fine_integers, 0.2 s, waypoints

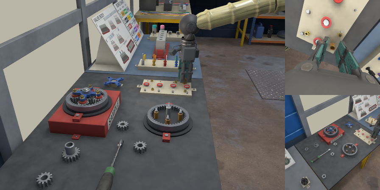R 655 -569 43, 1 1 -100, 43 -90 0, 31. Base. Camera 456 475 509, 32 -82 -47, -93 -36 0
65514,-56868,4284,-30606,-6934,-130,3122,0,0,0

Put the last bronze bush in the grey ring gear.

65517,-56904,4303,-30608,-6931,-136,21,-3,2,1
